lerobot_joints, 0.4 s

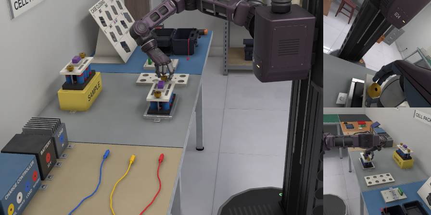R joints 107 47 -122 89 139 -81 -110, 429 -188 882, 0 0 -100, -75 66 0, 34, tips 13 16 104, 20 62 105, 6 63 105, -9 34 55, -18 33 50. Torso joints 578. Base. Camera 519 1373 1562, -4 -89 -46, -100 7 -5
{"j1.pos": 106.5, "j2.pos": 46.5, "j3.pos": -121.9, "j4.pos": 89.0, "j5.pos": 139.0, "j6.pos": -81.3, "j7.pos": -110.4, "grip.pos": 42, "thumb_x.pos": 13.0, "thumb_y.pos": 16.2, "thumb_z.pos": 104.2, "index_x.pos": 19.8, "index_y.pos": 62.4, "index_z.pos": 105.3, "middle_x.pos": 5.5, "middle_y.pos": 62.7, "middle_z.pos": 105.2, "ring_x.pos": -8.5, "ring_y.pos": 34.2, "ring_z.pos": 55.0, "little_x.pos": -18.1, "little_y.pos": 32.9, "little_z.pos": 50.4, "t1.pos": 578.3, "forward.pos": 0.0, "left.pos": 0.0, "turn_left.pos": 0.0}

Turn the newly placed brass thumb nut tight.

{"j1.pos": 106.4, "j2.pos": 46.6, "j3.pos": -121.8, "j4.pos": 89.3, "j5.pos": 139.1, "j6.pos": -80.5, "j7.pos": -109.2, "grip.pos": 30, "thumb_x.pos": 13.1, "thumb_y.pos": 20.2, "thumb_z.pos": 104.2, "index_x.pos": 19.8, "index_y.pos": 57.4, "index_z.pos": 105.3, "middle_x.pos": 5.5, "middle_y.pos": 57.7, "middle_z.pos": 105.2, "ring_x.pos": -8.5, "ring_y.pos": 34.2, "ring_z.pos": 55.1, "little_x.pos": -17.9, "little_y.pos": 32.9, "little_z.pos": 50.5, "t1.pos": 578.3, "forward.pos": 0.0, "left.pos": 0.0, "turn_left.pos": 0.0}
